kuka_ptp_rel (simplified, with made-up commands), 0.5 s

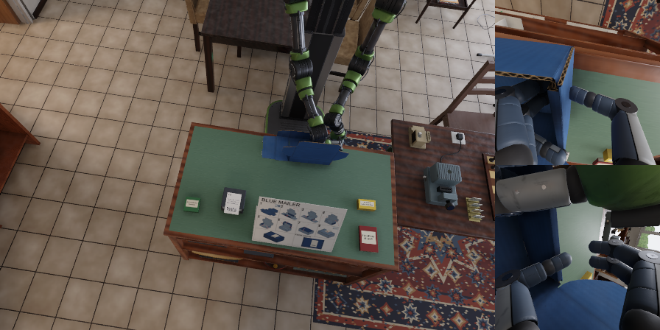R joints -24 27 45 15 -64 -77, 550 138 91, -3 83 -56, -10 56 82, 21, tips 0 -16 125, 12 22 131, -12 22 130. L joints -22 5 71 -37 -85 -58, 484 130 24, 17 -6 -98, 0 100 -6, 4, tips 0 -4 125, 12 -24 129, -12 -25 141. Torso joints 789. Base. Camera 1498 -374 1797, -43 1 -90, -9 99 5

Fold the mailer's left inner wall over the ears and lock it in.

R: PTP_REL {A1 -0.03, A2 0.16, A3 -0.31, A4 0.03, A5 0.13, A6 -0.02}
R: GRIP(53.2)
L: PTP_REL {A1 0.05, A2 0.30, A3 -0.84, A4 -0.14, A5 0.29, A6 0.70}
L: GRIP(0.0)
L: SET_thumb({thumb_x 0.0, thumb_y 0.2, thumb_z 1.0})
